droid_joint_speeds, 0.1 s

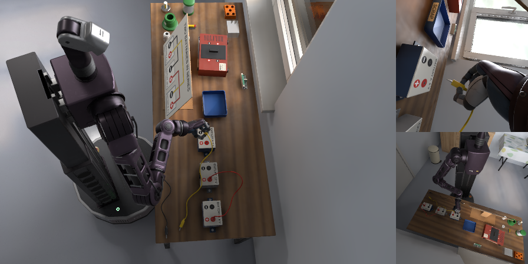R joints -1 38 -47 123 137 71 -160, 411 -187 135, 49 -65 -58, 85 50 16, 1, tips 16 28 90, 16 45 92, 6 38 52, -8 36 46, -18 35 42. Torso joints 726. Base. Camera 57 -622 1503, 22 31 -92, 90 -43 7

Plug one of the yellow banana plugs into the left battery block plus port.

[0.16, 0.11, -0.33, -0.38, -0.24, -0.13, -0.09, 1.00, 0.000, 0.000, 0.000, 0.000, 0.000, 0.000, 0.000, 0.000, 0.000, 0.000, 0.000, 0.000, 0.000, 0.000, 0.000, 0.000, 0.000, 0.000, 0.00]
